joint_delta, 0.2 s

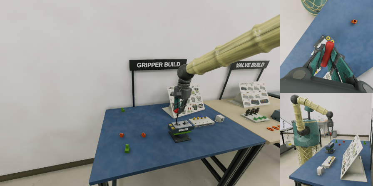R joints 165 22 12 112 -28 -60 77, 634 -264 238, 0 0 -100, 82 57 0, 19. Torso joints 525. Base. Camera 143 -4 560, 92 -3 -39, -3 -100 0

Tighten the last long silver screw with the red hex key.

R478566562498425458285481 T499 B500500500
